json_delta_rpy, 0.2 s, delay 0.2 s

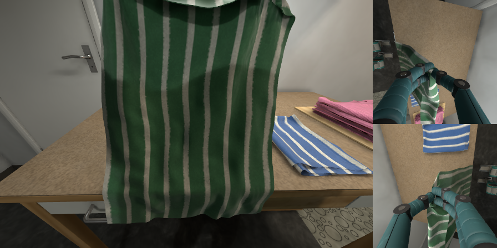R 473 -150 1164, 34 -1 -94, -94 0 -34, 0, tips 0 -9 145, 12 2 146, -12 5 146. L 477 142 1185, 34 -1 -94, 94 -1 34, 0, tips 0 -1 144, 12 -10 148, -12 -16 145. Base. Head 0 32. Camera 198 0 1066, 85 0 -52, 0 -100 0

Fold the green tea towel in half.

{"right": {"position": {"x": 21.8, "y": -0.3, "z": -10.8}, "rotation": {"roll": -0.1, "pitch": -2.0, "yaw": 0.0}}, "left": {"position": {"x": 22.6, "y": -0.2, "z": -11.6}, "rotation": {"roll": 0.0, "pitch": -2.0, "yaw": 0.0}}}
